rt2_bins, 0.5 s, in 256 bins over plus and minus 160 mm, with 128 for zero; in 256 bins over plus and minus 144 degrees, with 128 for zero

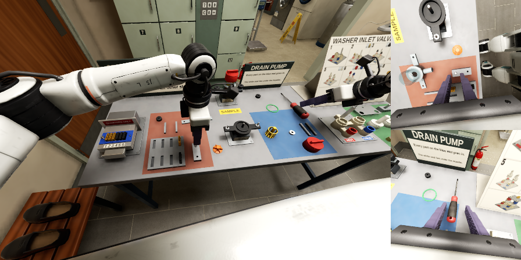R 477 -619 71, 59 -4 -80, -6 -100 0, 58. L 404 -79 71, 0 1 -100, -99 10 0, 28. Base. Head -13 52. Camera 144 -17 453, 61 -14 -78, -22 -98 0

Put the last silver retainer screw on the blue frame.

0 128 128 128 128 128 128 139 128 128 112 128 128 128 200 128 128 128 128 128
